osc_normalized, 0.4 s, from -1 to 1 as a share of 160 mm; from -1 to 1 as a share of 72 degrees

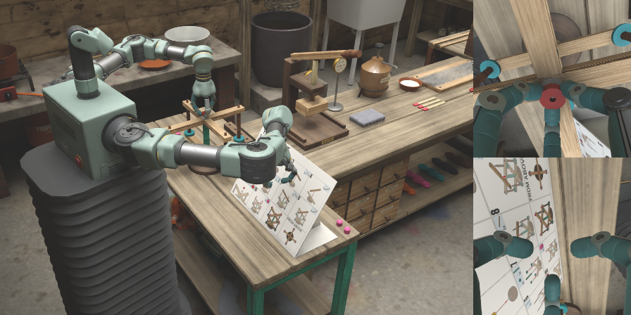R 438 -388 991, -1 0 -100, -68 73 0, 42, tips 0 -29 133, 25 14 133, -25 15 133. L 534 107 1012, 0 1 -100, 99 11 0, 19, tips 0 18 145, 13 -11 146, -15 -9 145. Base. Camera -490 -1278 1959, 54 63 -56, 76 -65 -1

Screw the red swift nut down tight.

[0.000, 0.000, 0.000, 0.000, 0.000, 0.000, 0.41, 0.000, 0.000, 0.000, 0.000, 0.000, 0.000, 0.000, 0.000, 0.000, -0.001, -0.006, -0.001, 0.001, 0.004, -0.625, 0.75, 0.000, -0.011, -0.006, -0.006, 0.008, -0.012, 0.012, 0.007, -0.012, 0.000, 0.000, 0.000]
